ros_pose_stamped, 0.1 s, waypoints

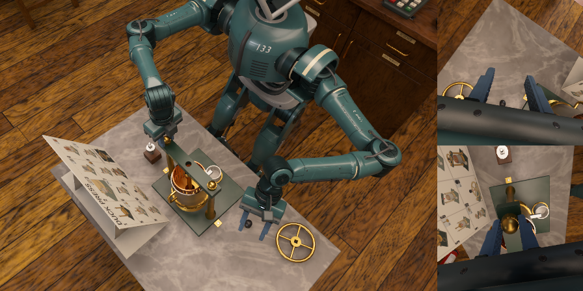R 495 18 275, 1 0 -100, -100 -4 -1, 27. L 509 404 271, 47 18 -86, 36 -93 0, 50. Base. Camera 782 502 1178, -38 -34 -86, -72 70 4
right_pose: {position: {x: 0.4946, y: 0.0184, z: 0.2753}, orientation: {x: -0.722, y: 0.692, z: -0.001, w: 0.003}}
right_gripper: {position: 0.0271}
left_pose: {position: {x: 0.5086, y: 0.4036, z: 0.2710}, orientation: {x: -0.948, y: -0.178, z: -0.259, w: 0.048}}
left_gripper: {position: 0.0504}
base: {forward: 0.0000, left: 0.0000, turn_left: 0.000}

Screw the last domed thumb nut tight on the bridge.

right_pose: {position: {x: 0.4960, y: 0.0170, z: 0.2753}, orientation: {x: -0.741, y: 0.672, z: -0.001, w: 0.003}}
right_gripper: {position: 0.0223}
left_pose: {position: {x: 0.5092, y: 0.4035, z: 0.2712}, orientation: {x: -0.949, y: -0.175, z: -0.259, w: 0.048}}
base: {forward: -0.0004, left: -0.0001, turn_left: 0.000}
